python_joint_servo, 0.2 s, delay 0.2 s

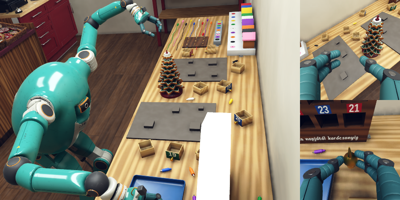R joints 62 93 -29 75 -86 36 -92, 694 -552 75, 82 4 -57, 5 -100 -1, 21, tips 0 -20 145, 12 17 147, -12 19 147. L joints 113 133 -57 111 -52 61 -118, 460 418 282, 71 -31 -63, -56 -80 -23, 39, tips 0 29 146, 12 -27 146, -12 -28 147. Torso joints 349. Base. Camera 885 -1051 866, -28 78 -56, 96 24 -14
right.servo_j([1.084, 1.618, -0.509, 1.313, -1.495, 0.636, -1.610])
right.gripper.move(0.021)
right.move_thumb(0.000, -0.020, 0.145)
right.move_index(0.012, 0.017, 0.147)
right.move_middle(-0.012, 0.019, 0.147)
left.servo_j([1.968, 2.321, -1.002, 1.943, -0.907, 1.072, -2.057])
left.gripper.move(0.039)
left.move_thumb(0.000, 0.029, 0.146)
left.move_index(0.012, -0.027, 0.146)
left.move_middle(-0.012, -0.028, 0.147)
torso.move(0.349)
base.move(0.000, 0.000, 0.000)

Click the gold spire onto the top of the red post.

right.servo_j([1.121, 1.687, -0.505, 1.513, -1.580, 0.678, -1.428])
right.gripper.move(0.006)
right.move_thumb(0.000, -0.002, 0.138)
right.move_index(0.012, 0.004, 0.142)
right.move_middle(-0.012, 0.004, 0.142)
left.move_middle(-0.012, -0.029, 0.147)
